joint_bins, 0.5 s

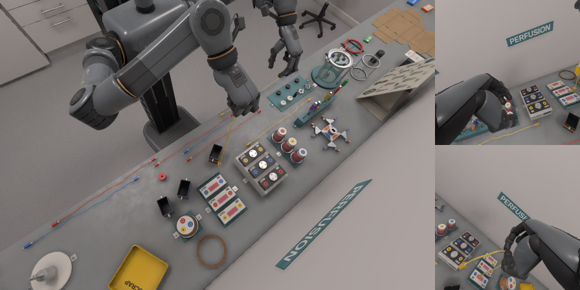R joints 97 54 -49 101 76 -103 65, 579 -79 1319, 1 0 -100, 100 -3 1, 0, tips 18 37 108, 24 51 109, 6 44 65, -13 42 58. L joints 63 93 -31 127 94 -72 63, 526 196 1228, -1 -31 -95, -100 0 1, 32, tips 17 -22 123, 26 -71 125, 6 -71 124, -13 -40 67. Torso joints 663. Base. Camera 740 -355 1780, -25 31 -92, 70 71 6

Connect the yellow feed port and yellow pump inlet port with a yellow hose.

128 128 128 128 128 128 128 0 128 128 128 128 128 128 128 128 128 128 128 128 128 127 128 128 128 128 128 86 128 128 128 128 128 128 128 128 128 128 128 128 128 132 128 131
